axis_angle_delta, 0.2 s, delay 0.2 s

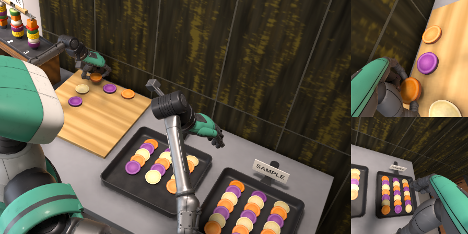R 436 -155 396, 0 0 -100, 100 0 0, 96, tips 15 -12 123, 21 106 124, 4 106 125, -13 107 122, -28 104 102. L 506 594 41, 2 11 -99, -98 19 0, 30, tips 16 -16 111, 16 -77 110, 6 -44 64, -10 -41 57, -22 -41 52. Base. Camera -120 -788 1278, 44 58 -68, 85 -52 10

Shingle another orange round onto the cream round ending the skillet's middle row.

right position: 0.0 -0.1 0.0
left position: -0.7 -5.2 1.3; rotation: 0.15 -0.18 -0.97 2.3; gripper: 1.5; thumb: 0.0 -0.6 -0.1; index: 0.0 0.5 -0.1; middle: 0.0 -0.1 -0.1; ring: -0.1 -0.1 -0.1; little: 0.0 0.0 -0.1
base: 0.0 0.0 0.0
